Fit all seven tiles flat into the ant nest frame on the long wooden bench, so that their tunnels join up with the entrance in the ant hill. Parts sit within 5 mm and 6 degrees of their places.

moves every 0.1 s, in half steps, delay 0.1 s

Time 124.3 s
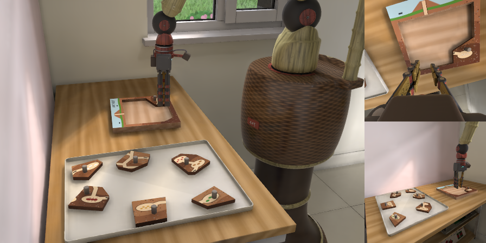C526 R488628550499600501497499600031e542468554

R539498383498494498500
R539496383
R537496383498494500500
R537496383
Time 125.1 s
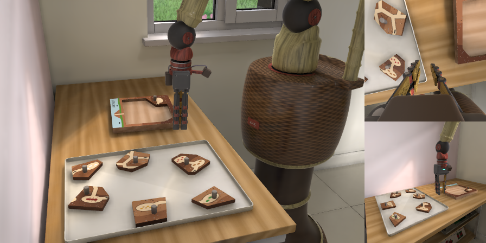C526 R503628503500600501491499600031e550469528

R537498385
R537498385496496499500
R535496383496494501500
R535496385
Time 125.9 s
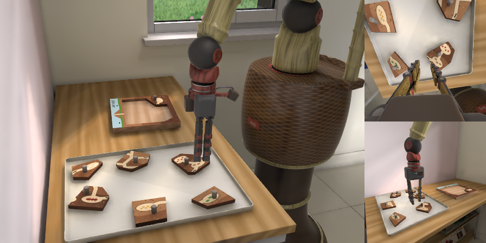C526 R517629457500600501484499599031e558476503

R532520400
R526520419498498498500
R518516445496498499500
R509510466
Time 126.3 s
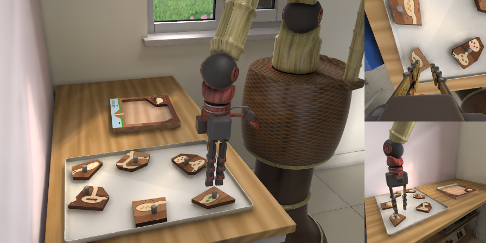C526 R523634437500600501482499598031e560484493

R504502487
R501498496
hold
hold
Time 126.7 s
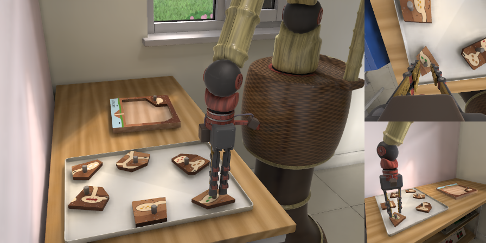C526 R524635434500600500482500598031e560485492

hold
hold
R501496504
R499496506
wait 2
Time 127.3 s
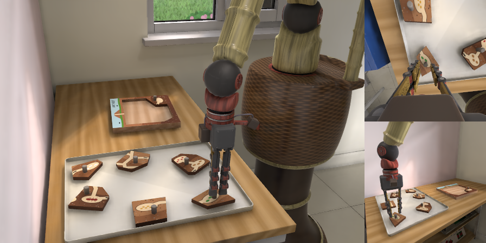C526 R524635434500600500482500598031e560485492

hold
R500508502
R499520504500500500476
R499526504
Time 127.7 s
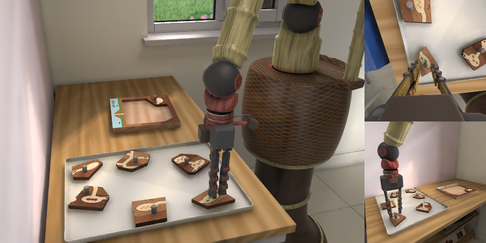C526 R524636435500600500482500598031e560485492

R498520502
hold
R503500504
hold
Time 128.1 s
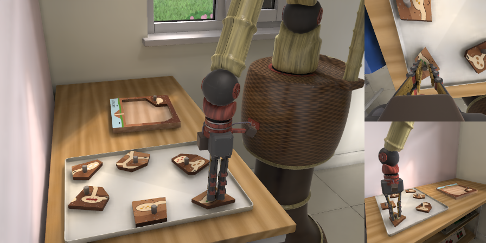C526 R523640435500600500482500598013e559488490

R502496502500500500493
R500496502500500500494
R500494502500500500494
R501482504
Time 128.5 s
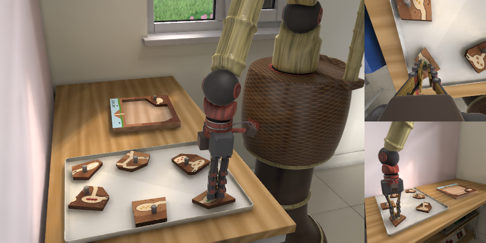C526 R524640435500600500482500598012e559488490

R501466504
R497446509500498500500
R493434519500496500500
R480436539500494500500
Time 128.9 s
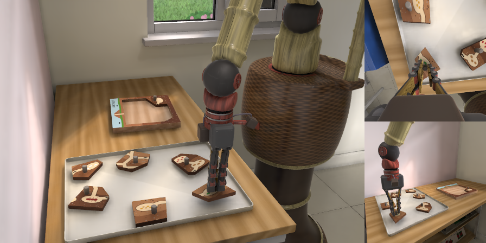C526 R523632436500600500481500598012e560482494

R470454567500492500500
R457476591500488500500
R451490604502486500500
R448496611502482500500
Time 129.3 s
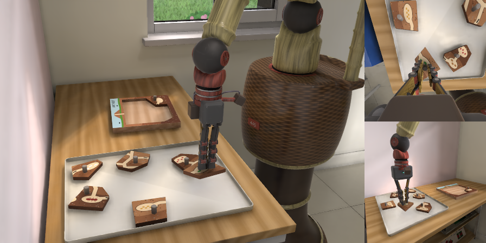C526 R516626449500600499474501597012e559476502

R448496611502480502500
R448496611502478502500
R448496611502476502500
R446498611502476502500
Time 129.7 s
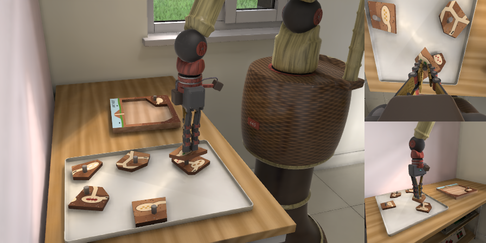C526 R505626474501600499459501591012e552472516

R446498611502476502500
R448498613502476502500
R448496611500478502500
R448496611502478502500
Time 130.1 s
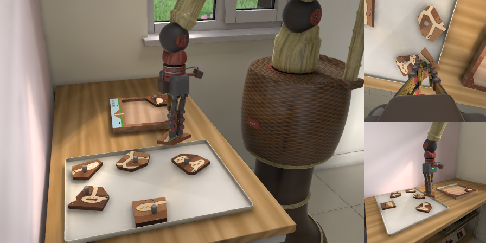C526 R495626493500600499446501584012e548471525

R446496611502476502500
R446498611502476502500
R446498613502478502500
R446498613502478502500
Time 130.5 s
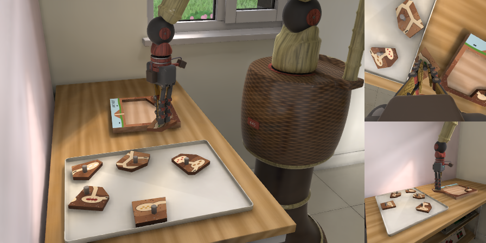C526 R483626518500600499432501573012e541471539

R446496611502476502500
R446496611502476502500
R446496611502476502500
R448496611502478502500
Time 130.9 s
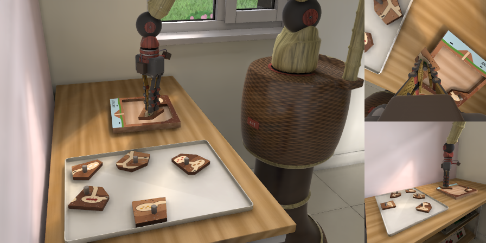C526 R473626540500600499421501561012e536473551

R448498611502478502500
R448496609502476502500
R448496609502476500500
R448496609502478502500
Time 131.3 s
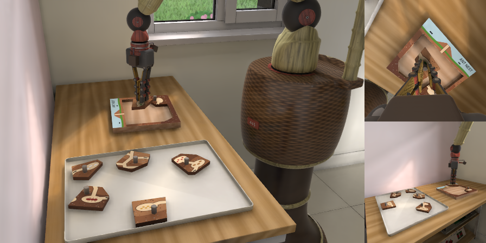C526 R462626562500600499412501548012e530476562

R449498607502480502500
R454504596502484502500
R463510578502486502500
R477524550502490502500
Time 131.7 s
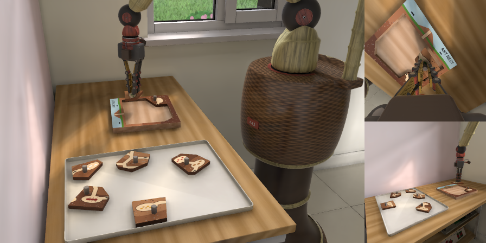C526 R453627580501600499407501538012e526480571

R488528526502492502500
R495526509
R500518502502498502500
R502508500
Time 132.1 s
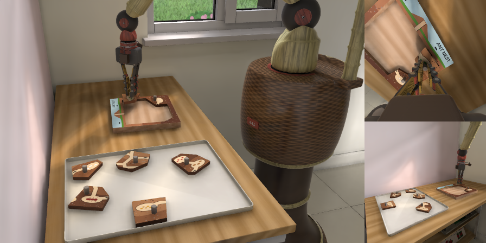C526 R451633585500600500406500533012e522485575

hold
hold
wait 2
R504496497
R503496495
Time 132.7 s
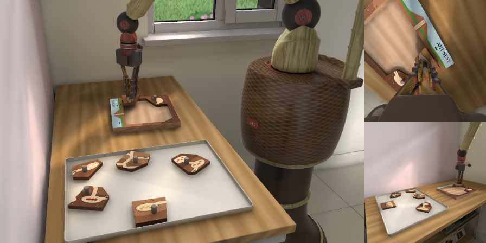C526 R451634585500600500406500533012e521486574

hold
hold
hold
R504500499500502498500
R502504500499504496500
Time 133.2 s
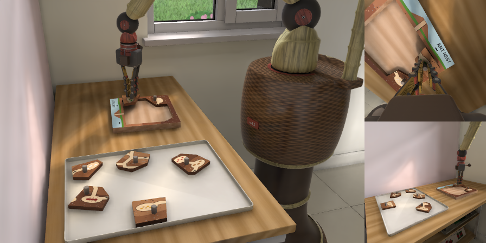C526 R451634585500600500406500533012e521486574

R502508500
R500508500
R502508502
R500508502
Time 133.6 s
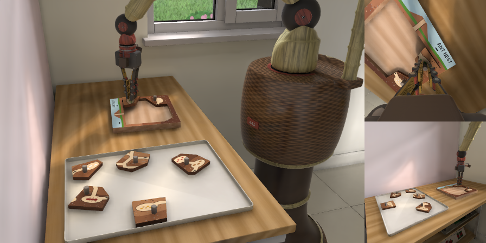C526 R451636585502600500406502535012e520489575

R500508502
R500508502500500500519
hold
hold
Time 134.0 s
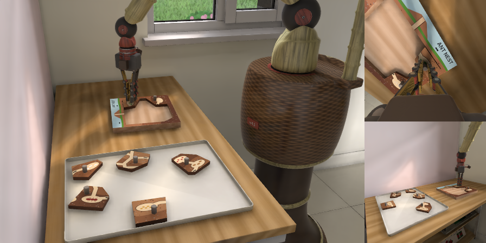C526 R450638585502600500406502535012e518490575

hold
hold
hold
Re490498500
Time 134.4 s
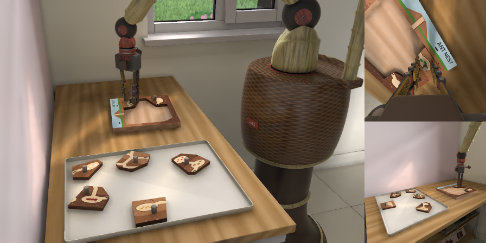C526 R450638585502600500406502535031e518490575

R502486500
R502476498
R503460493
R506452487500502502500
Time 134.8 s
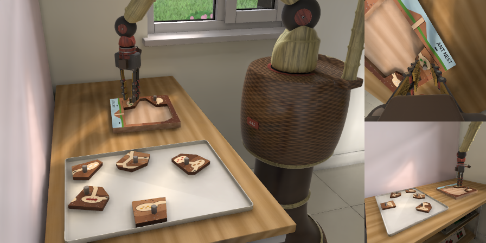C526 R450636585502600500406502535031e520487575

R508452473500504502500
R513466454500508500500
R518480431500510498500
R521492412498512498500
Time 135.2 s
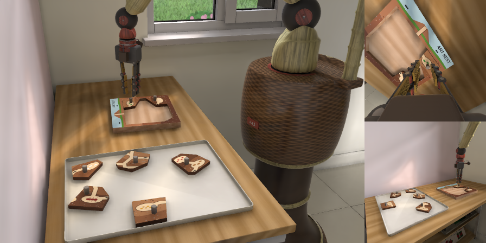C526 R452628579501600500408501538031e523482570

R525496395498514500500
R527498387500516500500
R529496382500518500500
R529496380498518500500
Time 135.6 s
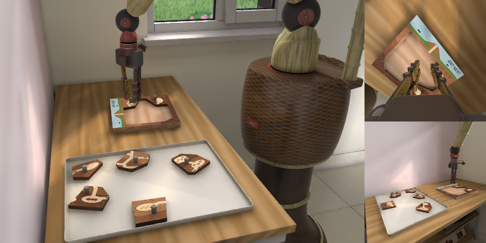C526 R456628561501600500411501546031e525480561

R527496381498518500500
R527496383498518500500
R527496383498518500500
R529496380498518500500
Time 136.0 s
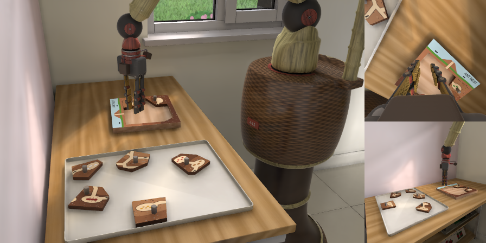C526 R461628534501600500419501559031e529478545

R529496380498518500500
R529496380498518500500
R527498383498518500500
R527498383498518500500
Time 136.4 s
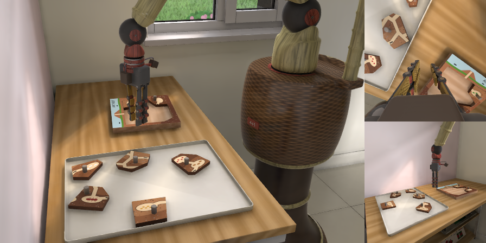C526 R467628510500600500427500568031e532479533

R527496383498518500500
R527496381498518500500
R527496383498518498500
R527496383498516498500
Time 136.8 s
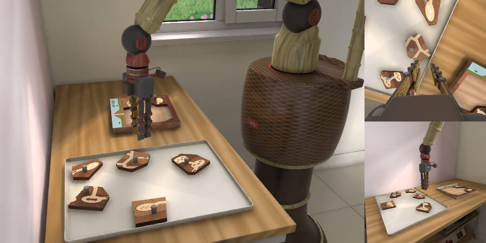C526 R472628486500600501436499577031e535482520

R527496385498518500500
R527496385498518500500
R527496385498518500500
R525496385498518500500
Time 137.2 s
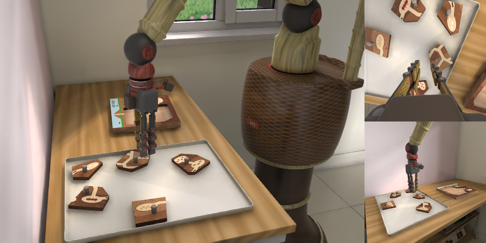C526 R477628462500600501447499585031e538487507

R525500385498518500500
R525506387496516501500
R526514391496514501500
R523518399498514500500
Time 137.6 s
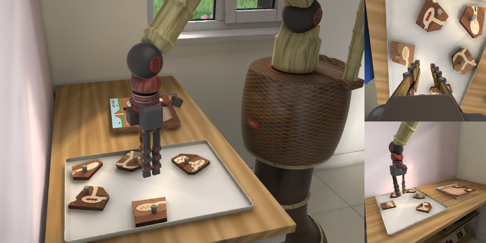C526 R482629438500600501457499590031e540494495

R519520414498512500500
R516520433498508500500
R512514456498504500500
R506508475498504500500
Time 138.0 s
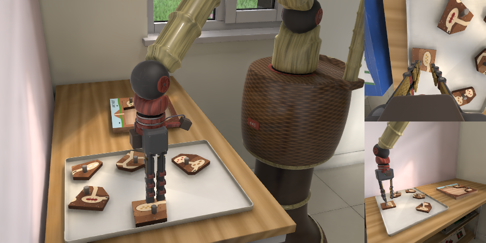C526 R485633422500600501463499593031e541502488

hold
R502498500
hold
hold
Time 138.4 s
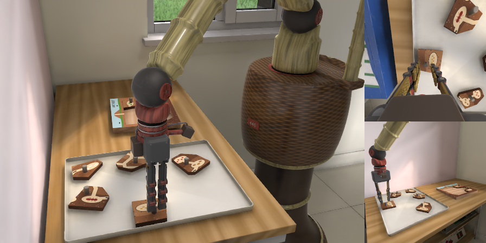C526 R486635419500600500465499594031e542504486

hold
hold
R499496506
hold
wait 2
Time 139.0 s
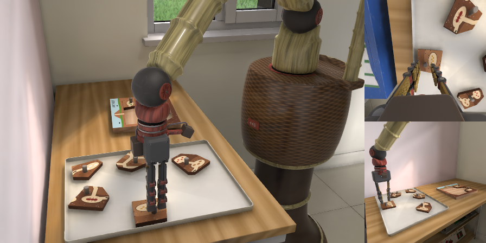C526 R486635419500600500465500594031e541504486

R503510504
R503522504500500500476
R503528504
R500520502
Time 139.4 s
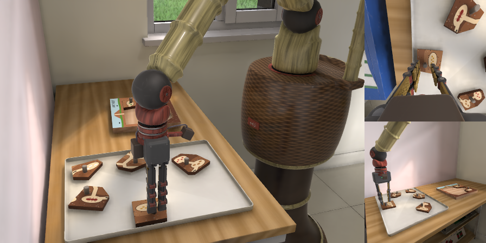C526 R486638419500600501465499594031e541507485

R500510502
hold
hold
R503494504498500500484
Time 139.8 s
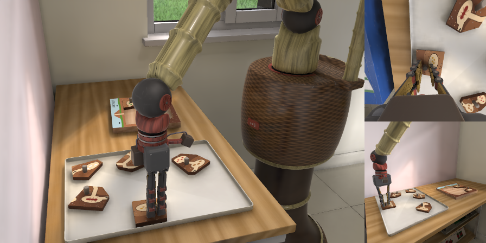C526 R486641419500600500465499594013e540508485

hold
R500492502
R500480502
R500464502
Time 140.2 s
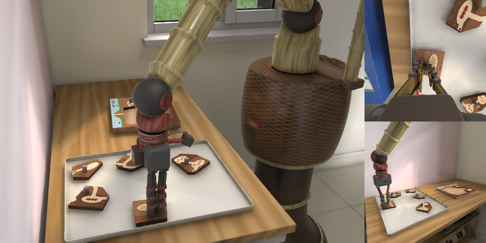C526 R486641419500600500465500594012e541507485

R499444508500498500500
R498430516500494500500
R497436533500490500500
R494452552502484500500
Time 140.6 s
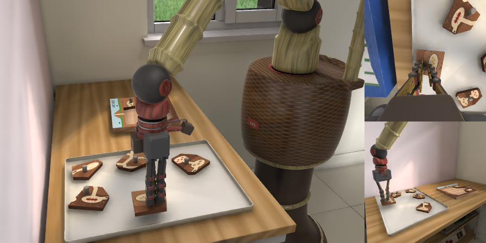C526 R486630421499600499463500593012e542498489

R489474576502478500500
R482488594502474500500
R482496610500468500500
R481496618500464500500
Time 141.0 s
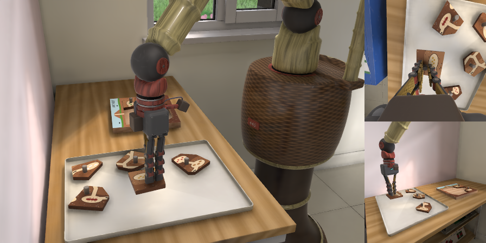C526 R483626436500600500449500586012e541490498

R482496622502462500500
R480496622502460500500
R480496620502460502500
R480496620502460502500
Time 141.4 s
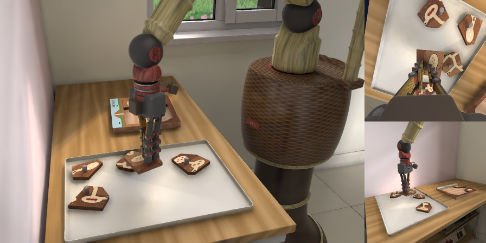C526 R479626460500600499427501569012e539483511

R480496622502460502500
R480496622502460500500
R480496622502460500500
R480496620502460502500
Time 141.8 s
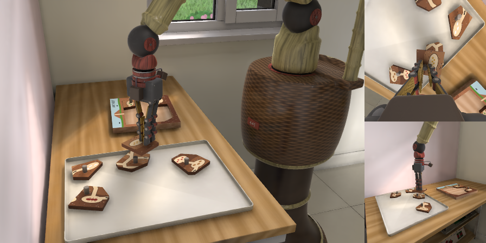C526 R475626484500600499411501546012e537479524

R480498622502460502500
R482498622502460500500
R480496620502460500500
R480496620502460502500
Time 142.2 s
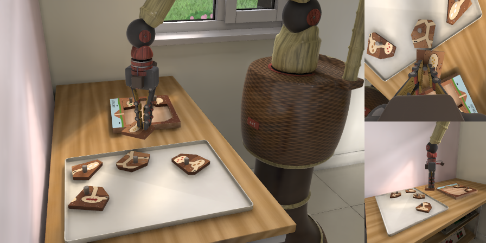C526 R471626508500600499402501519012e534476536

R480496622502460502500
R482496620502460502500
R483498614502462500500
R483498604504464501500
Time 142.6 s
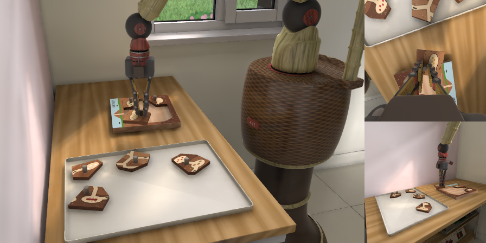C526 R467626533500600499400500491012e533475548

R486504583504470501500
R491512562502476502500
R496524539502482500500
R497528521502486500500
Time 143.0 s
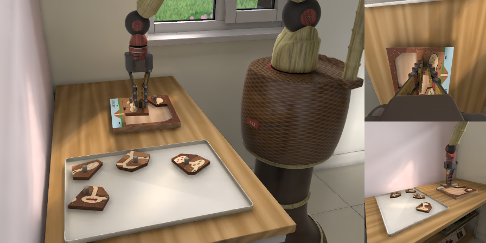C526 R464628548500600499404500472012e530477555

R501526506
R500518500500496502500
R504508499
hold
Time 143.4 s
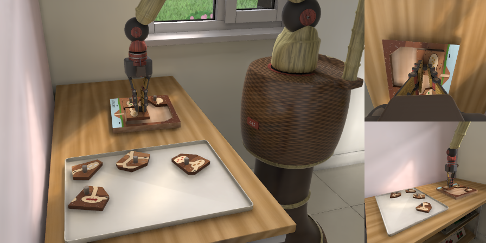C526 R464634550500600500406500467012e527480555

hold
R502496500
hold
hold
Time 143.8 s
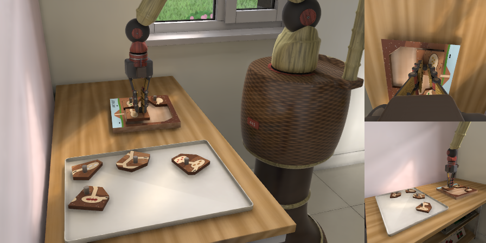C526 R464634550500600500406500467012e527480555

hold
R504494497
R503494495
hold
hold
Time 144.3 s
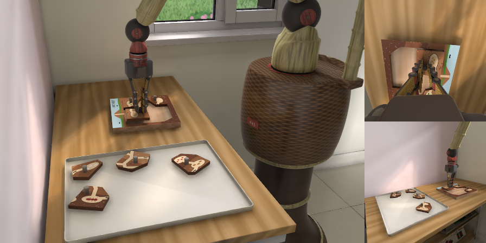C526 R464633550500600500406500467012e527480555

hold
R500502500500498500500
R498508500
R500512500498498500500
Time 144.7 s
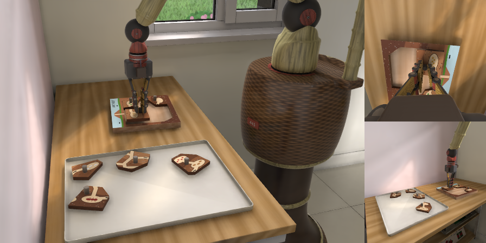C526 R464635550500600500406500466012e527481555

R502512500
R504510497
R501510496
R499508496
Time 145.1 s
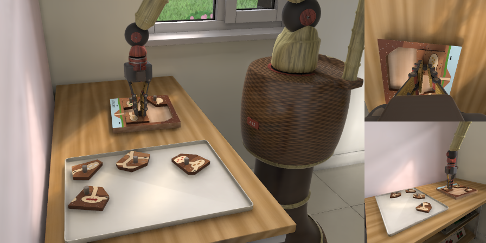C526 R464637549500600499406500466012e525483555

R499508496500500500519
hold
hold
hold
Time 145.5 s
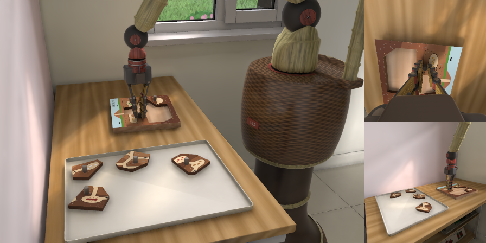C526 R463639549500600499406500466012e524484555

hold
hold
hold
R504496501
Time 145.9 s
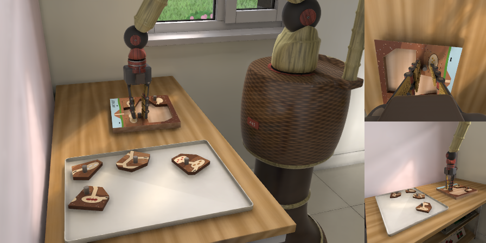C526 R463639549500600499406500466030e524484555

R504494501
R502486500
R502474498
R499460494500504500500
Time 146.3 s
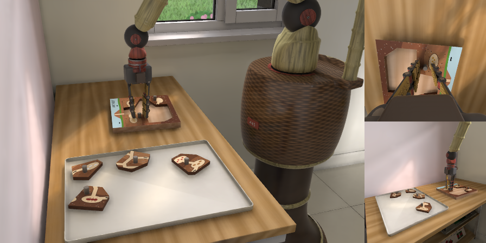C526 R463637549500600499406500466031e525483555

R498452486500510500500
R491456465500520500500
R485466442500530500500
R475480417500536500500
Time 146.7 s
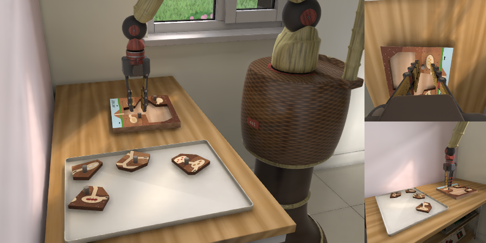C526 R461629543500600499402500478031e528479552

R467490400500540500500
R465496390500542500500
R463496386500542500500
R465496386498542500500
